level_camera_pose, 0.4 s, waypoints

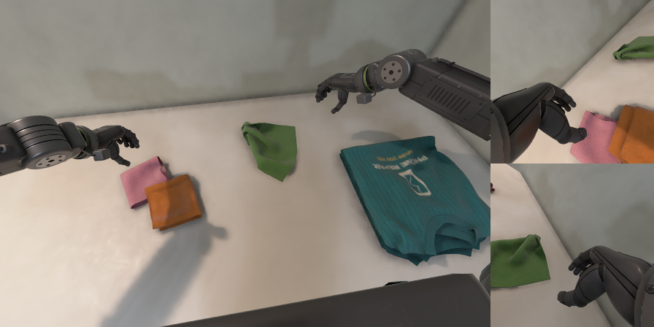R 233 422 509, -8 99 11, -62 -14 77, 40, tips 13 13 104, 17 66 105, 3 66 105, -11 66 102, -23 68 92. L -289 446 350, 15 99 7, -11 8 -99, 40, tips 13 -13 104, 17 -66 106, 3 -66 105, -11 -66 102, -23 -68 92. Base. Head -9 54. Camera 1398, 0 81 58, 100 0 0
R558605377492599511438486577040t500500500i500500500m500500500r500500500l500500500 L428611337515599507489508401040t500500500i500500500m500500500r500500500l500500500 B500500500 E500500

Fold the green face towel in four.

R552613383497599510425491565042t500499500i500501500m500501500r500501500l500501500 L467613339517598507502507400042t500501500i500499500m500499500r500499500l500499500
